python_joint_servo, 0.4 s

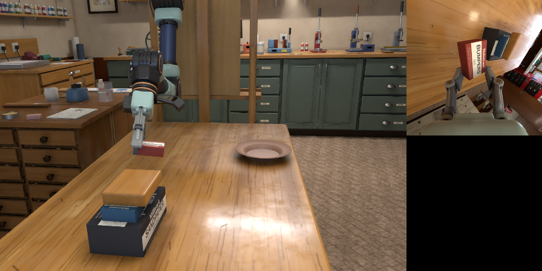R joints -5 17 103 -2 -82 79, 562 42 111, 62 3 -78, 75 25 61, 46. Torso joints 309. Base. Camera 1315 320 378, -94 -15 -30, -15 99 -2
arm.servo_j([-0.086, 0.294, 1.801, -0.028, -1.423, 1.387])
arm.gripper.move(0.046)
torso.move(0.309)
base.move(0.000, 0.000, 0.000)

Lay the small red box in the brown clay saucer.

arm.servo_j([-0.292, 0.178, 1.952, -0.125, -1.490, 1.461])
arm.gripper.move(0.033)
